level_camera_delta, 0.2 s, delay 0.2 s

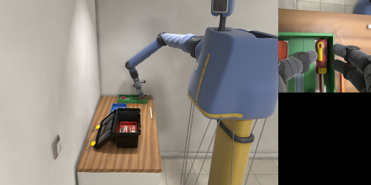R 49 1000 2231, 36 91 -20, -7 -18 -98, 25, tips 0 -24 176, 15 22 178, -15 24 177. Base. Camera 1061, 1 39 92, 100 -1 0

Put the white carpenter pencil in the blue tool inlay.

R499487500501500501502t500500500i500502500m500500501 B500500500
